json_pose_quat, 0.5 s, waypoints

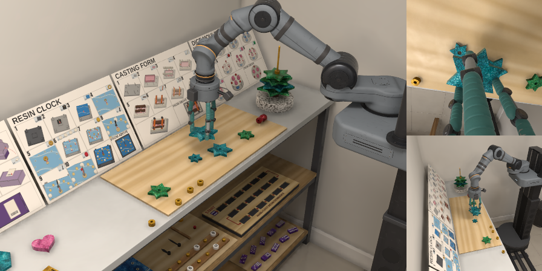R 590 256 118, 1 1 -100, 83 -56 0, 66. Base. Camera -415 1504 1075, 54 -66 -52, -78 -63 1
{"arm": {"position": [0.590, 0.256, 0.118], "rotation": [0.002, -0.882, -0.471, -0.008], "gripper": 0.066}, "base": [0.000, 0.000, 0.000]}

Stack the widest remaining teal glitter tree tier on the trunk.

{"arm": {"position": [0.599, 0.078, 0.199], "rotation": [0.000, -0.901, -0.434, 0.000], "gripper": 0.060}}
